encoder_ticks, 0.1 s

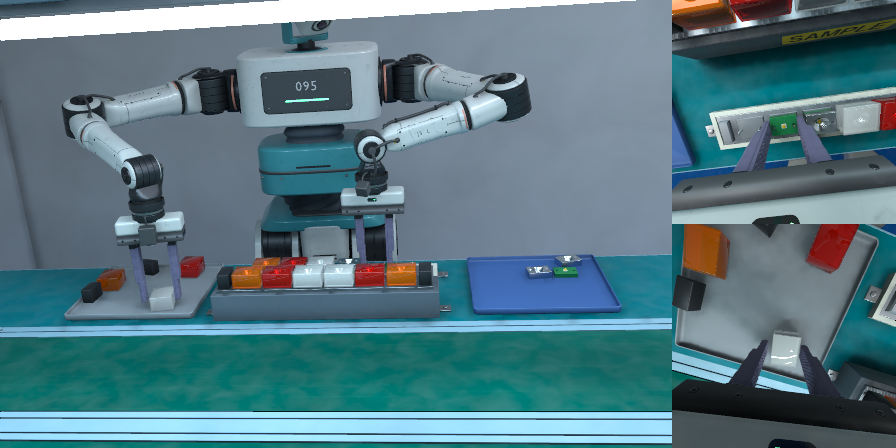R joints 88 56 -102 99 -93 77 37, 466 -300 32, 0 0 -100, -12 99 0, 56. L joints 89 40 -105 122 81 -77 80, 356 141 30, 0 0 -100, -5 -100 0, 45. Torso joints 296. Base. Camera 1877 176 659, -94 -7 -33, -5 100 -7
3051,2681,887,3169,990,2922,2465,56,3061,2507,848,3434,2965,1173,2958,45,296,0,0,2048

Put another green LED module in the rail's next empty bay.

3051,2679,887,3166,990,2922,2465,16,3060,2506,847,3433,2964,1173,2958,60,296,0,0,2048
